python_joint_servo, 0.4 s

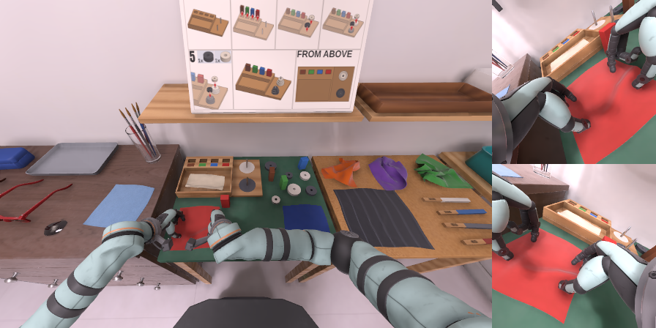R joints 51 13 -70 107 35 -100 129, 388 119 12, 0 38 -93, 100 -1 -1, 24, tips 13 16 105, 13 67 105, 5 37 62. L joints 2 40 -14 133 47 -83 66, 389 220 12, 0 -23 -97, -100 0 0, 28, tips 12 -11 104, 12 -66 105, 5 -36 63. Torso joints 191. Base. Head 0 37. Camera 177 0 568, 67 0 -75, 0 -100 0
right.servo_j([0.887, 0.223, -1.223, 1.861, 0.605, -1.745, 2.248])
right.gripper.move(0.024)
right.move_thumb(0.013, 0.016, 0.105)
right.move_index(0.013, 0.067, 0.105)
right.move_middle(0.005, 0.037, 0.062)
left.servo_j([0.029, 0.701, -0.251, 2.319, 0.822, -1.447, 1.151])
left.gripper.move(0.028)
left.move_thumb(0.012, -0.011, 0.104)
left.move_index(0.012, -0.066, 0.105)
left.move_middle(0.005, -0.036, 0.063)
torso.move(0.191)
base.move(0.000, 0.000, 0.000)
head.move(-0.002, 0.650)

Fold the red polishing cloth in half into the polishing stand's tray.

right.servo_j([0.887, 0.222, -1.226, 1.854, 0.603, -1.739, 2.246])
right.gripper.move(0.007)
right.move_thumb(0.012, 0.022, 0.105)
right.move_index(0.013, 0.066, 0.105)
right.move_middle(0.005, 0.037, 0.063)
left.servo_j([0.028, 0.699, -0.253, 2.313, 0.819, -1.443, 1.149])
left.gripper.move(0.000)
left.move_thumb(0.016, -0.051, 0.090)
left.move_index(0.018, -0.029, 0.090)
left.move_middle(0.005, -0.036, 0.060)
